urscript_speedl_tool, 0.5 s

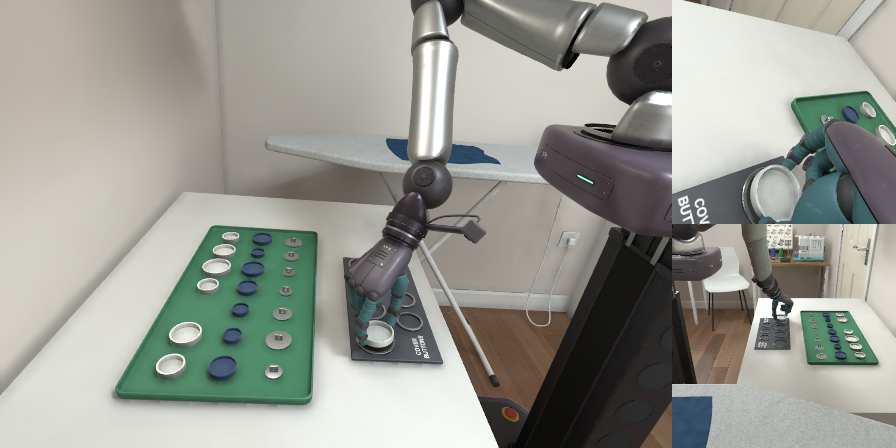R 99 399 459, 6 100 -6, -74 0 -68, 31, tips 15 17 124, 15 79 125, 6 45 63, -10 43 56, -22 42 51. Camera 433, 4 44 90, 100 -8 0

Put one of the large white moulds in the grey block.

speedl(in_tool([-0.003, 0.000, 0.006, 0.00, -0.02, 0.00]), a=5)
rq_move(214)
set_thumb([0.000, -0.002, 0.000])
set_index([-0.001, 0.002, 0.000])
set_middle([0.000, 0.000, 0.000])
set_ring([0.000, 0.000, 0.000])
set_little([0.000, 0.000, 0.000])
